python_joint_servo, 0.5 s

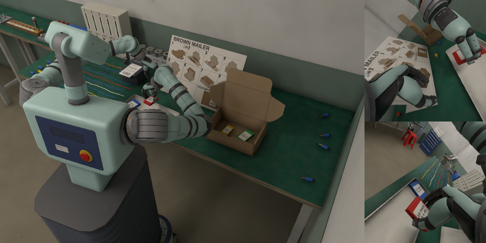R joints 51 28 -37 103 90 -92 12, 464 -7 93, 1 0 -100, 25 97 1, 39, tips 13 13 105, 17 64 105, 3 64 106. L joints 81 36 -65 65 123 -70 -23, 592 36 126, 0 0 -100, -17 99 0, 34, tips 13 -16 105, 17 -63 105, 3 -62 105. Torso joints 236. Base. Camera -521 -611 1037, 66 29 -70, 36 -93 -5
right.servo_j([0.894, 0.490, -0.650, 1.793, 1.569, -1.612, 0.214])
right.gripper.move(0.039)
right.move_thumb(0.013, 0.013, 0.105)
right.move_index(0.017, 0.064, 0.105)
right.move_middle(0.003, 0.064, 0.106)
left.servo_j([1.421, 0.625, -1.133, 1.140, 2.151, -1.226, -0.408])
left.gripper.move(0.034)
left.move_thumb(0.013, -0.016, 0.105)
left.move_index(0.017, -0.063, 0.105)
left.move_middle(0.003, -0.062, 0.105)
torso.move(0.236)
base.move(0.000, 0.000, 0.000)

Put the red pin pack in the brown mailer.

right.servo_j([0.745, 0.767, -0.458, 1.919, 1.796, -1.651, 0.090])
right.gripper.move(0.024)
right.move_thumb(0.014, 0.034, 0.100)
right.move_index(0.017, 0.052, 0.103)
right.move_middle(0.003, 0.056, 0.104)
left.servo_j([1.421, 0.625, -1.133, 1.139, 2.151, -1.227, -0.408])
left.gripper.move(0.035)
left.move_thumb(0.013, -0.015, 0.104)
